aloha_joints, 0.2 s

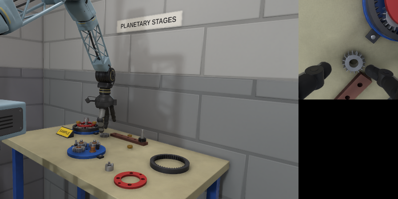R joints 0 49 1 91 -1 39 -14, 793 19 59, 0 1 -100, 96 27 0, 59, tips 0 -42 175, 30 124 157, 0 40 178, -30 125 157. Torso joints 583. Base. Camera -239 -569 348, 94 31 -11, 32 -95 5
[-0.007, 0.862, 0.023, 1.594, -0.014, 0.686, -0.238, 0.39, 0.000, -0.042, 0.175, 0.030, 0.124, 0.157, 0.000, 0.040, 0.178, -0.030, 0.125, 0.157, 0.583, 0.000, 0.000, 0.000]

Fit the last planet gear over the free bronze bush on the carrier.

[-0.019, 0.887, 0.008, 1.564, -0.003, 0.683, -0.198, 0.39, 0.000, -0.042, 0.175, 0.030, 0.125, 0.157, 0.000, 0.041, 0.178, -0.030, 0.124, 0.156, 0.583, 0.000, 0.000, 0.000]
